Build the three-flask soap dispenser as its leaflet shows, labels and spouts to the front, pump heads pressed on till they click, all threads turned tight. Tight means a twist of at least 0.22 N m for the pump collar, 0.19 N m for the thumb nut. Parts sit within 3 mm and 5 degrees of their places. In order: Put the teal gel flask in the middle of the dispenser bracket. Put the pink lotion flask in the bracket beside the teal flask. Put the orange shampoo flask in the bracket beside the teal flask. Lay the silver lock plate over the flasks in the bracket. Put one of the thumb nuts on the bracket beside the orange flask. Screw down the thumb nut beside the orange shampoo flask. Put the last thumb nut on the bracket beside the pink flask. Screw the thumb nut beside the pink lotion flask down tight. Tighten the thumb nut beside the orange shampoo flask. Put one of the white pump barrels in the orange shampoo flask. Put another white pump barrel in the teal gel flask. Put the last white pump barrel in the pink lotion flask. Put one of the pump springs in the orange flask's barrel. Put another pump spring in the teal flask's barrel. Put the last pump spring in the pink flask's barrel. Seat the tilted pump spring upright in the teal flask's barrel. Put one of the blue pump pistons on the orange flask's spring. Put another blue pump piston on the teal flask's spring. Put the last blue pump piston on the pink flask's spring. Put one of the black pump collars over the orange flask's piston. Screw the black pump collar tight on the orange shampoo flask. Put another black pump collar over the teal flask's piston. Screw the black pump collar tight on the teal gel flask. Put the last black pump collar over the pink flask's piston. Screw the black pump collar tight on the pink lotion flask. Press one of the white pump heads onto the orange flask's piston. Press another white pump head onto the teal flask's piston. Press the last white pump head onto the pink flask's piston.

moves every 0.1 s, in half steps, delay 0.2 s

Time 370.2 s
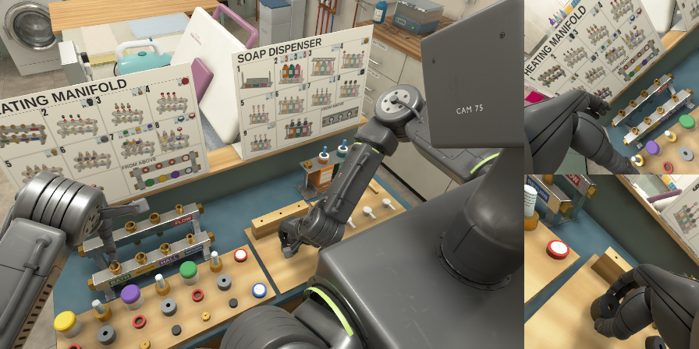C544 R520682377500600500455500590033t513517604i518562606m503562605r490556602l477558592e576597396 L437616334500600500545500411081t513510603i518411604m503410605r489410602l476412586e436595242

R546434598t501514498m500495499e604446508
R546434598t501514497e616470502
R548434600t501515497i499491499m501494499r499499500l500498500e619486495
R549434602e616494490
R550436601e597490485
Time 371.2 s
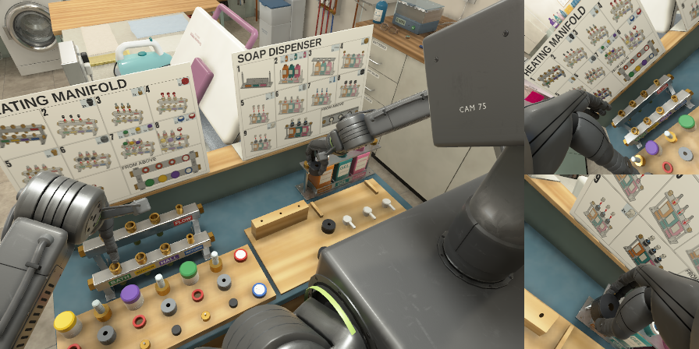C544 R540654421500600500455500589032t513517604i517562606m504562606r489555602l477556592e620580396 L437616334500600500545500411081t513510603i518411604m503410605r489410602l476412586e436595242

R545484592
R532514564
R517534534
R506530509
hold
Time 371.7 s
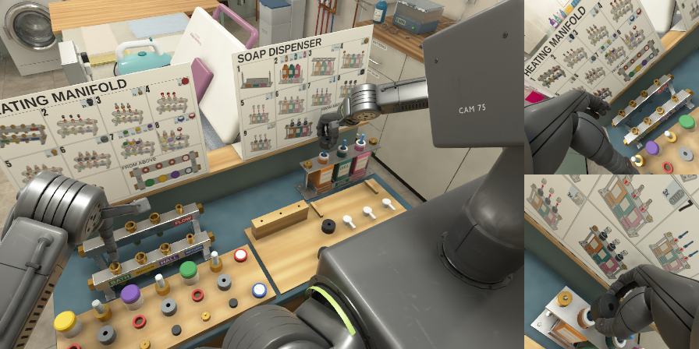C544 R549650441500600500455500589032t513517604i517562606m504562606r489555602l477556592e627581394 L437616334500600500545500411081t513510603i518411604m503410605r489410602l476412586e436595242

hold
hold
hold
R502510498502500500500
R500518498504500497500
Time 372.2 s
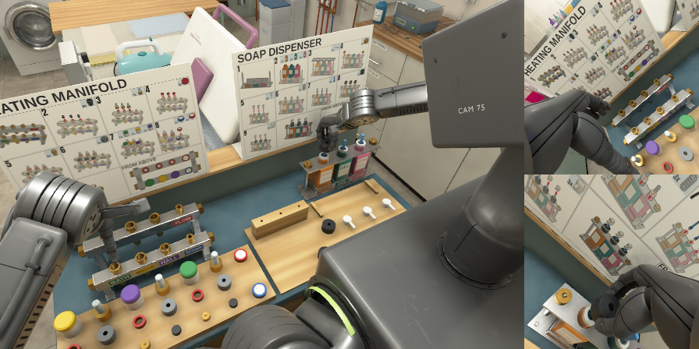C544 R549652441500600500455500589032t513517604i517562606m504562606r489555602l477556592e626582394 L437616334500600500545500411081t513510603i518411604m503410605r489410602l476412586e436595242

R500520498
R500518498
R502520498
R502522498
R502524498
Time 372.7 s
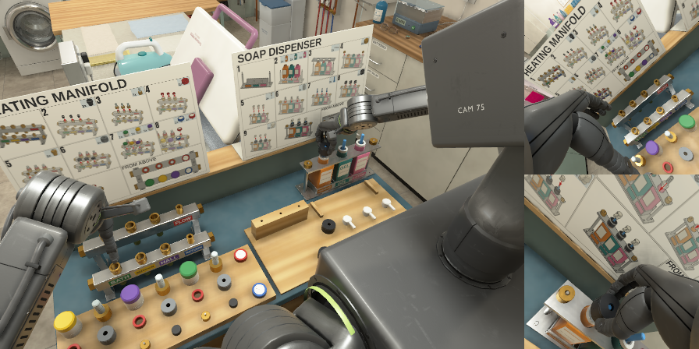C544 R549656441501600502455499589032t513517604i517562606m504562606r489555602l477556592e625583395 L437616334500600500545500411081t513510603i518411604m503410605r489410602l476412586e436595242

R502524500
R502520498
R502512498
hold
hold
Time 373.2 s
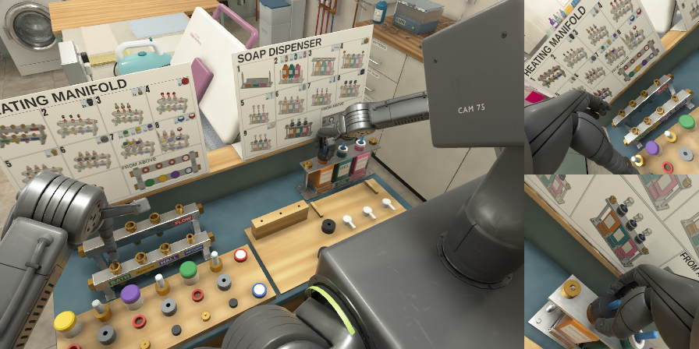C544 R549661441501600502455499589032t513517604i517562606m504562606r489555602l477556592e624586396 L437616334500600500545500411081t513510603i518411604m503410605r489410602l476412586e436595242

Rt501511498i500493499m500495499
Rt500504500i500497500m500498500
Rt500499500i500501500m500501500r500501500l500501500
Rt500499500i500501500m500501500r500502500l500502500
Rt500498500i500502500m500502500r500503500l500503500
Rt500498500i500502500m500503500r500503500l500503500
Rt500495500i500506500m500506500r500507500l500507500
Rm500504500r500511500l501509500
Ri500503500l501508500
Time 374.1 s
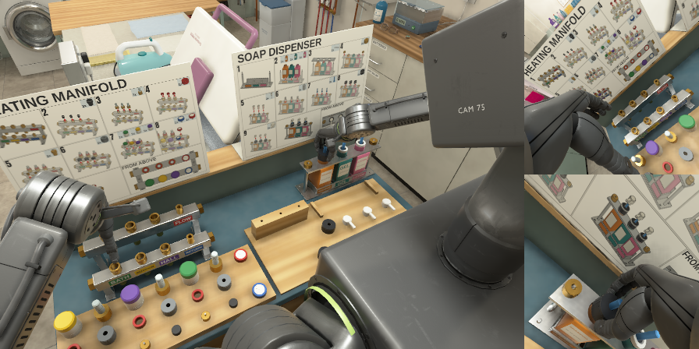C544 R549662441501600502455499589040t512513605i518566606m503566606r489559602l477561592e624586396 L437616334500600500545500411081t513510603i518411604m503410605r489410602l476412586e436595242

Rl500506500
R497498496
R473498484498500502500e475496508
R452498467496500503500i500499499m500500499e461496512
R463498455e473498508
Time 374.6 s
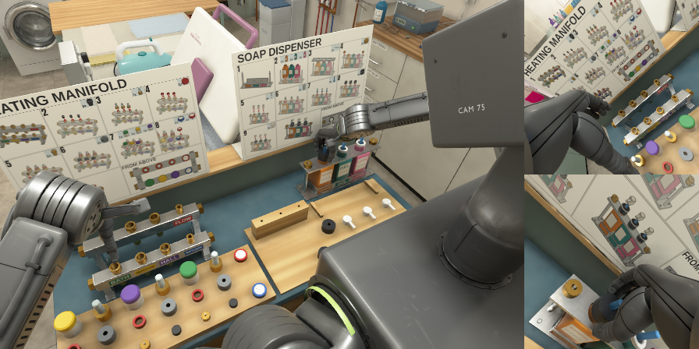C544 R548662441501600502455499589046t512510605i518569606m503568606r489568602l477570592e624586396 L437616334500600500545500411081t513510603i518411604m503410605r489410602l476412586e436595242

R491500455e500502500
R525500476e525500492
R544500499r501498500
R555500516r500493500
R563500525r499489500
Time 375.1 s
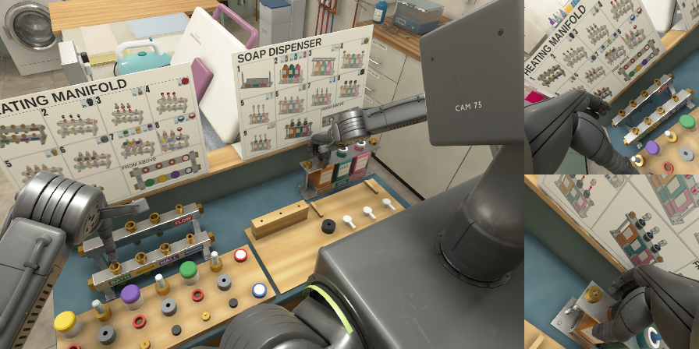C544 R545662434500600500455500589045t512510605i518568605m503569605r491577602l477571592e623586396 L436616334500600500545500411081t513510603i518411604m503410605r489410602l476412586e436595242

R567502526m499494500r499486500
R560502523m499489500r500488499
R522500525i498491500m499488499r500497500e504516499
R475500522i498487501m500495500r500503500e464516516
R431500497i499490500m500501500e441510524
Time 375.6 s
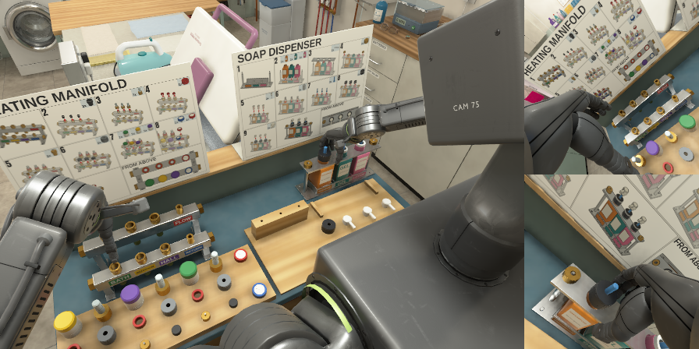C544 R555662440500600500455500589050t512510605i519576605m504568605r490564602l477570592e630586393 L437616334500600500545500411081t513510603i518411604m503410605r489410602l476412586e436595242

R412500467i500493500r500503500e431504525
R437500449
R482498450i500502500m500501500
R524500472i500504500
R546500499i500504500
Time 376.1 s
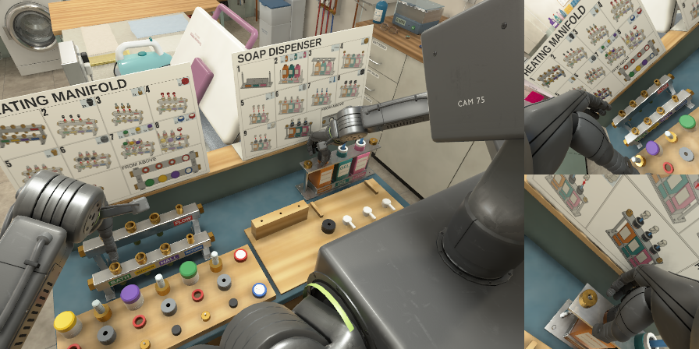C544 R542662436501600500455500589043t512510605i517563605m503568605r490568602l477570592e621588397 L436616334500600500545500411081t513510603i518411604m503410605r489410602l476412586e436594242

R555500518r499494500
R563500525r499489500
R567502526r499486500
R562502523m498489499r500488499
R524500525i498491500m499488499r499497500e496496501
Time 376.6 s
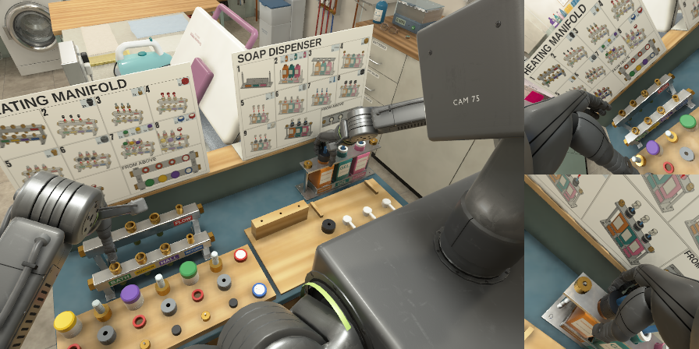C544 R550662437500600500454500589052t512510605i519573605m504577606r490572602l477570592e628588394 L436616334500600500545500411081t513510603i518411604m503410605r489410602l476412586e436594241

R475500522i499488501m500496500r500502500e458492517
R429500499i500489500m500501500r500504500
R410498470i500493500r500503500
R437498449
R482498450i500502500
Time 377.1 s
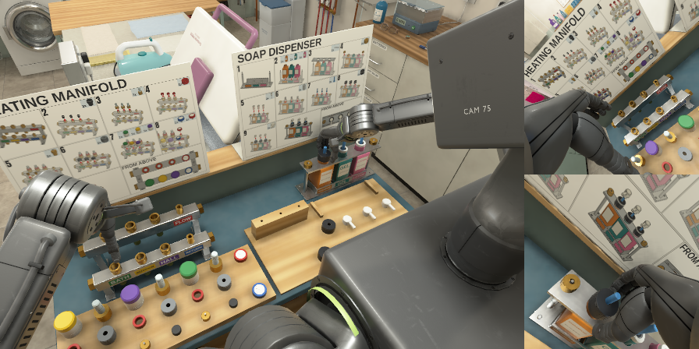C544 R549662441500600500455500589044t512510605i517566605m503567605r490567602l477570592e626588395 L438616334500600500545500411081t513510603i518411604m503410605r489410602l476412586e436595242

R524498474i500504500
R546500499
R555500518r500493500
R563502525r499488500e534496486
R567502526r499486500
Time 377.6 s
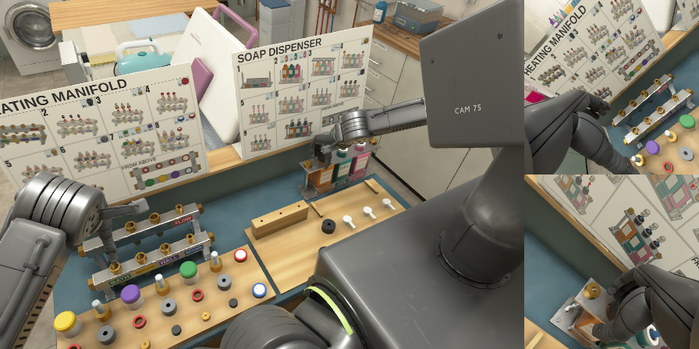C544 R547662435500600500454500589048t512510605i517567605m505574606r491578602l477570592e626589395 L436616334500600500545500411081t513510603i518411604m503410605r489410602l476412586e436595242

R562502523m499489499r500488499
R522500525i499491500m500489499r500497500
R473500522i499487500m500496500r500503500
R429500499i499489500m500501500
R412500467i500493500r500503500e429502525
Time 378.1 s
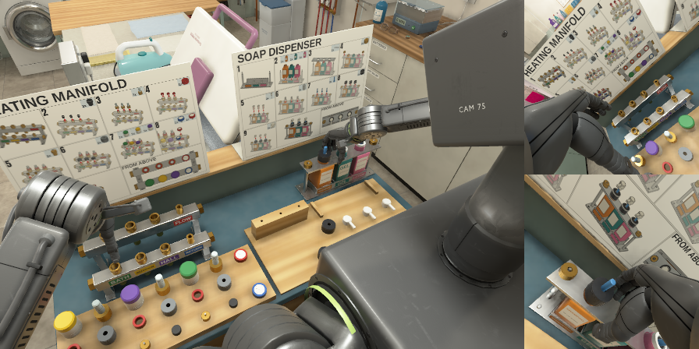C544 R554662441500600500455500589045t512510605i517570605m503566605r490565602l477570592e629588394 L438615334500600500545500411081t513510603i518411604m503410605r489410602l476412586e436595242

R437500449m500502500e461496512
R482498450i500502500
R524498474i500504500
R546496499i500504500
R555500518
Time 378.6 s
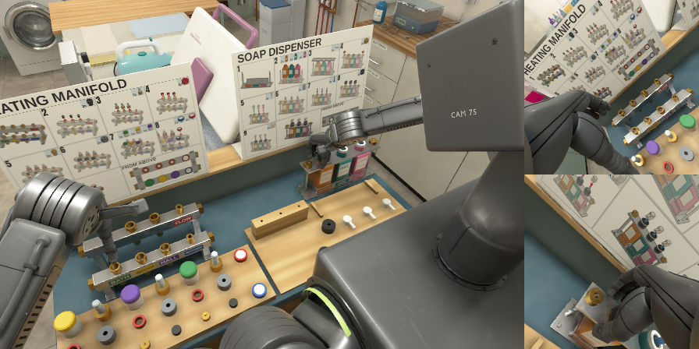C544 R543663434500600501455500589043t512510605i517565605m503568605r490572602l477571592e621588397 L436616334500600500545500411081t513510603i518411604m503410605r489410602l476412586e436596242

R563500525r499489500
R567500524r499486500
R560500523m498489500r499488499e530494487
R522500525i498491500m499488499r499497500
R480500527i499487501m500495500r500502500
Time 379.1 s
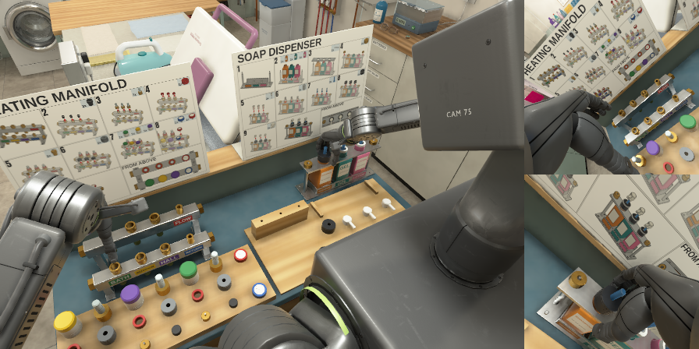C544 R554663439500600500455500589051t512510605i519578605m503570605r490565602l477570592e631588393 L437616334500600500545500411081t513510603i518411604m503410605r489410602l476412586e436596242

R465500522i499489500m500501500r500504501
Rr500503500
Ri500498500
Ri501503500
R504498497i501504500
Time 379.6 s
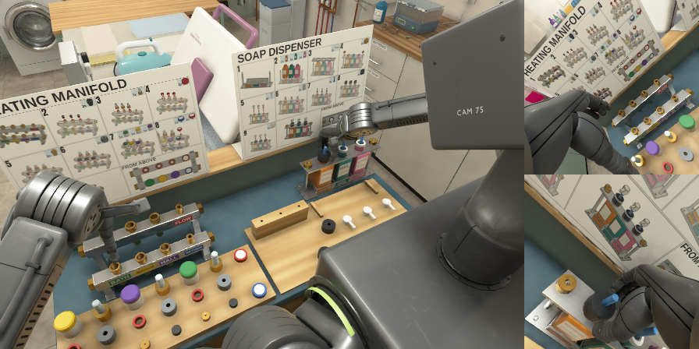C544 R551663443500600500455500589043t512510605i517564605m503567605r489568602l477570592e626588395 L437616334500600500545500411081t513510603i518411604m503410605r489410602l476412586e436595242

R497498494
R466500475i500502500
R438500455
R449500445
R484498450
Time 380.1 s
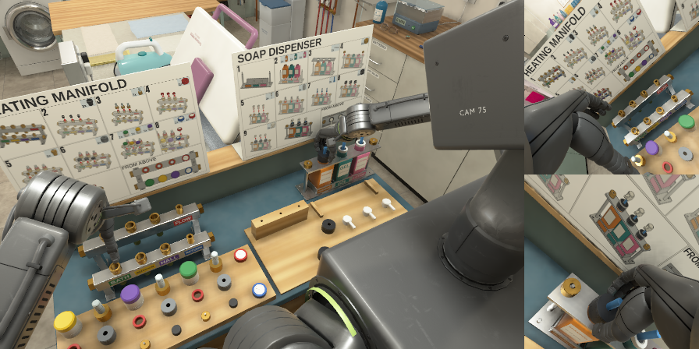C544 R546663440500600500455500589045t512510605i518568605m503568605r489568602l477570592e622588396 L437616334500600500545500411081t513510603i518411604m503410605r489410602l476412586e436595242

R522498474e523492492
R544498499
R555500518r500493500
R562500523m500499500r499489500
R567500524r499487500
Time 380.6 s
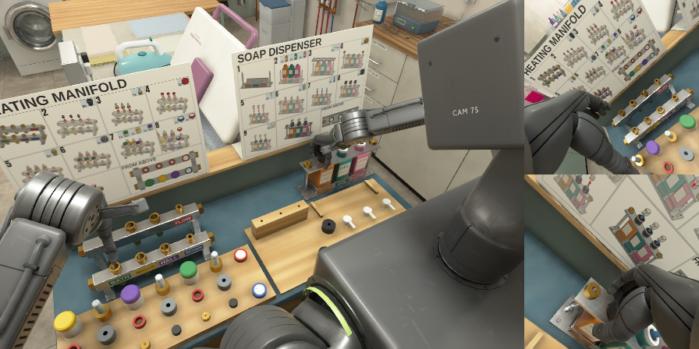C544 R546662435500600500454500589047t512510605i518568605m504571606r491578602l477570592e624588396 L436616334500600500545500411081t513510603i518411604m503410605r489410602l476412586e436595242

R560500523m499489499r500489499
R522500525i498490500m500488499r500497500
R473500522i498487500m500496499r500502500
R429500497i499489500m500501500r500504500e431498527
R412500467i500493500r500503500e429498525
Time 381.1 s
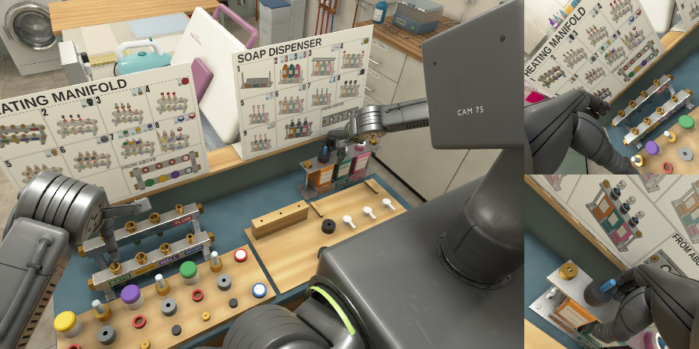C544 R554663441500600500455500589045t512510605i517570605m503565605r490565602l477570592e629588394 L438615334500600500545500411081t513510603i518411604m503410605r489410602l476412586e436596242

R439498449
R484498450i500502500m500501500
R524498474i500504500
R544500499i500504500
R555500518r499493500
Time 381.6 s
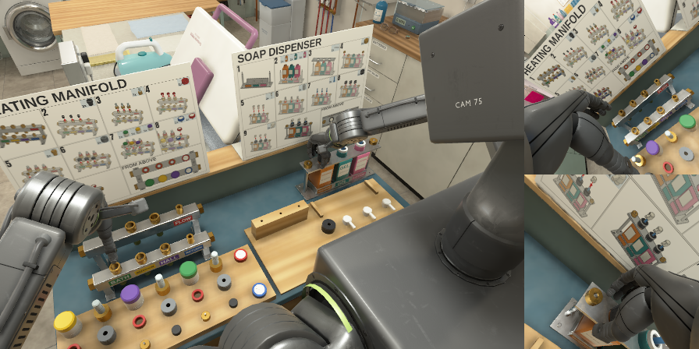C544 R543663434500600500455500589043t512510605i517565605m503568605r490572602l477570592e621588397 L436616334500600500545500411081t513510603i518411604m503410605r489410602l476412586e436594242

R563502525r499489500
R567502526r499487500
R562500523i500498500m498489499r500488500
R524500525i499491500m499489499r499497500e496492501
R475500522i499487500m500496500r500502500
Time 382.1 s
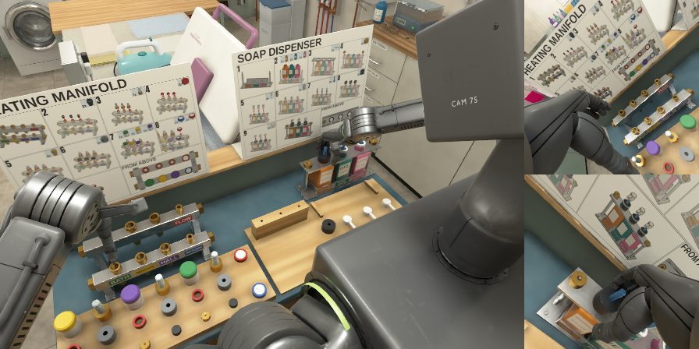C544 R554663439500600500455500589051t512510605i519578605m503570605r490566602l477570592e631588393 L437616334500600500545500411081t513510603i518411604m503410605r489410602l476412586e436595241

R429498499i499489500m500501501r500504500
R410498468i499493500
R437498449i500495500
R482498450i500502500
R524498474i501504500
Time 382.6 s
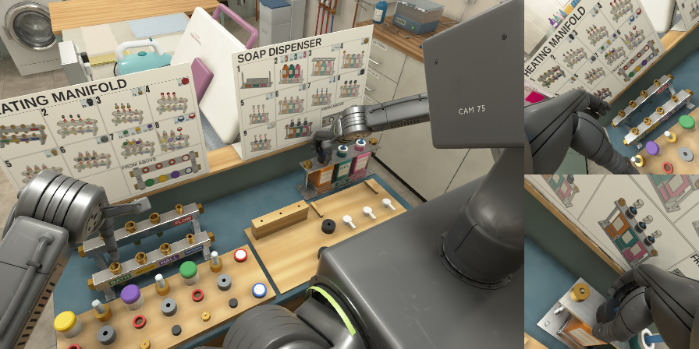C544 R543663437500600500455500589043t512510605i517563605m503568606r490568602l477570592e621588397 L437616334500600500545500411081t513510603i518411604m503410605r489410602l476412586e436595242

R546498499e533492489
R555500518i500502500r499494500
R563500525i500501500m500500499r499489500
R567500526m499494499r499486500
R563500525m499489499r499488499
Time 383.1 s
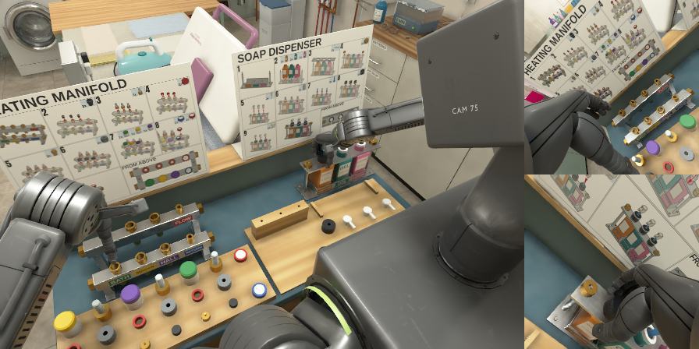C544 R548662436500600500454500589049t512510605i518567605m505576606r490577602l477570592e625587395 L436616334500600500545500411081t513510603i518411604m503410605r489410602l476412586e436595242

R522500525i498491500m499488498r499497500
R480500525i498487500m500495499r500502500
R463500520i499489500m500501500r500504500
hold
R491498506r500502500
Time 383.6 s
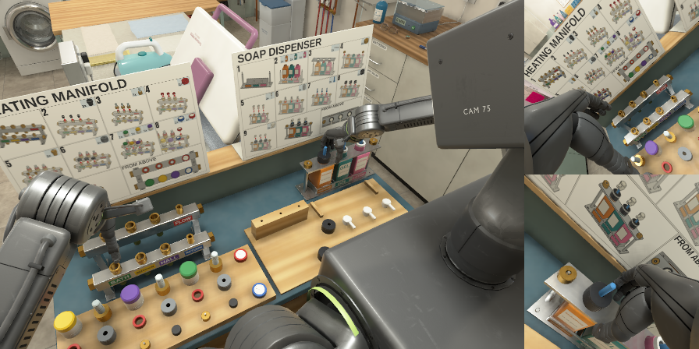C544 R553663442500600500455500589044t512510605i517568605m503565604r489566602l477570592e629588394 L438615334500600500545500411081t513510603i518411604m503410605r489410602l476412586e436595242

Ri500503500
hold
Ri500504500
hold
R482500487
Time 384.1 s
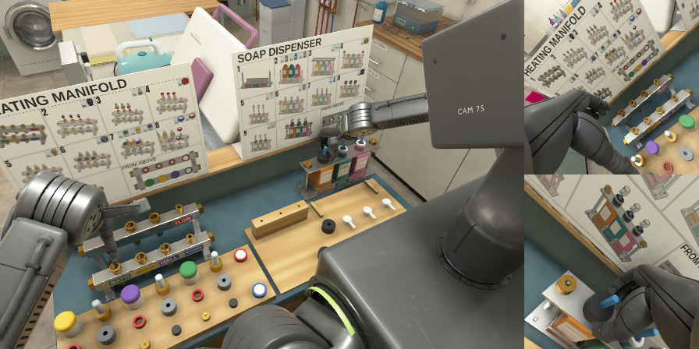C544 R551663443500600500455500589044t512510605i517567605m503568605r489569602l477570592e626588395 L437616334500600500545500411081t513510603i518411604m503410605r489410602l476412586e436595242

R448500464e463496512
R441498447
R465498443
R504498461
R535500488
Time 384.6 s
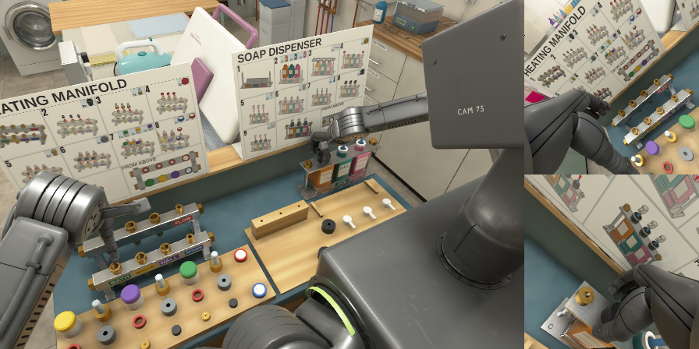C544 R543663437500600500455500589045t512510605i517568605m503568605r489569602l477570592e621588397 L437616334500600500545500411081t513510603i518411604m503410605r489410602l476412586e436595242

R550500510r500496500
R560500521r499491500
R567500526r499488500
R573502529r499486500e540498484
R551506530m496489499r499488500e515496494
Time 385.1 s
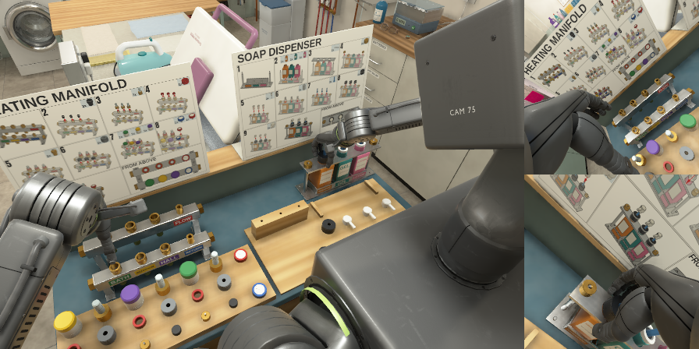C544 R548662436500600501453499588048t512510605i517568605m507575606r490577602l477570592e626588395 L436616334500600500545500411081t513510603i518411604m503410605r489410602l476412586e436595242

R509504531i497491500m498487499r499496500e475494510
R456502513i498488501m500496500r500503500e441500524
R414498479i499492500m500501500r500505500e429498525
R418498454
R457498446i500499500
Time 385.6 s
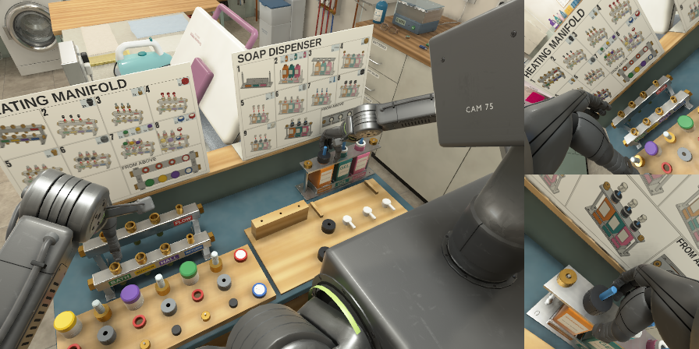C544 R551663441500600500455500589044t512510605i517568605m503566605r489566602l477570592e627587395 L438615334500600500545500411081t513510603i518411604m503410605r489410602l476412586e436595242

R504496461i501503500
R541498488
R554500510
R560502523i500501500r499492500
R565506528m499499500r499491500
